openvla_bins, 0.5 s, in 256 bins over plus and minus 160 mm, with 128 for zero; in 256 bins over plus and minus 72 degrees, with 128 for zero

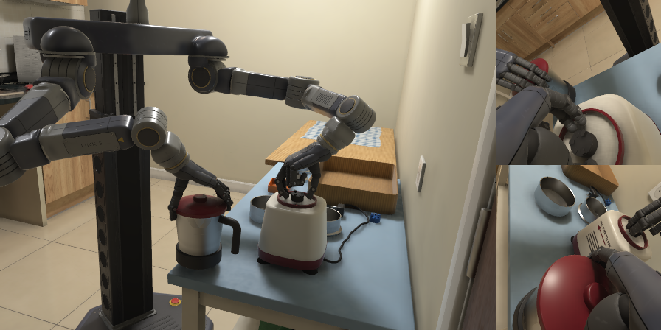R -119 107 918, -5 96 29, 82 -13 56, 96, tips 15 -10 122, 21 120 114, 4 117 118, -12 116 116, -28 113 96. L 124 70 984, -5 96 29, 100 7 -5, 42, tips 15 -18 124, 24 -75 125, 6 -75 125, -10 -40 66, -22 -39 59. Base. Camera 516, 5 -96 -29

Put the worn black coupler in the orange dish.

128 128 128 128 128 128 255 128 128 128 128 128 128 128 128 128 128 128 128 128 128 128 127 129 127 128 123 127 79 128 124 128 128 131 128 128 132 128 128 127 128 128 128 128 128 128 128
